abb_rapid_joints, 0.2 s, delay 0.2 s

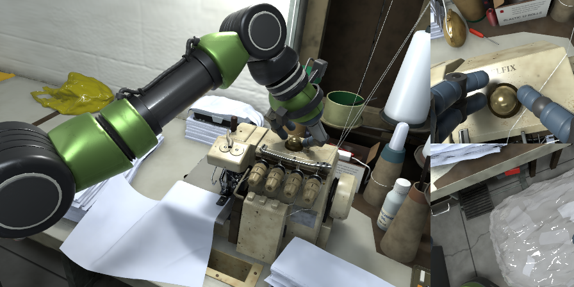R joints -6 17 97 58 -98 72, 608 -21 157, 41 39 -82, 52 -84 -15, 126, tips 0 -75 146, 12 74 147, -12 74 147. L joints 15 40 77 24 -82 93, 777 404 235, 40 39 -83, 48 -86 -18, 26, tips 0 23 146, 12 -20 146, -12 -21 147. Torso joints 599. Camera 433 -81 569, 30 79 -53, 94 -33 3
T_ROB_R: MoveAbsJ [-6.2,16.5,96.5,58.2,-98.1,71.5], vmax, fine, tool0;
T_ROB_R: g_MoveTo 126.1;
T_ROB_R: Set_thumb [0.0,-74.8,145.6];
T_ROB_R: Set_index [11.5,73.6,146.7];
T_ROB_R: Set_middle [-11.5,73.6,146.7];
T_ROB_L: MoveAbsJ [15.2,39.6,76.8,24.0,-82.0,93.1], vmax, fine, tool0;
T_ROB_L: g_MoveTo 26.1;
T_ROB_L: Set_thumb [0.0,22.5,145.7];
T_ROB_L: Set_index [11.5,-20.5,146.0];
T_ROB_L: Set_middle [-11.5,-20.9,146.5];
Set_torso [599.3];

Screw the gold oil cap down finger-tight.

T_ROB_R: MoveAbsJ [-6.2,16.5,96.6,58.2,-98.1,71.5], vmax, fine, tool0;
T_ROB_L: MoveAbsJ [7.1,44.9,66.6,-10.0,-70.4,139.3], vmax, fine, tool0;
T_ROB_L: g_MoveTo 18.9;
T_ROB_L: Set_thumb [0.0,16.5,145.7];
T_ROB_L: Set_index [11.5,-16.4,146.8];
T_ROB_L: Set_middle [-11.5,-15.9,146.5];
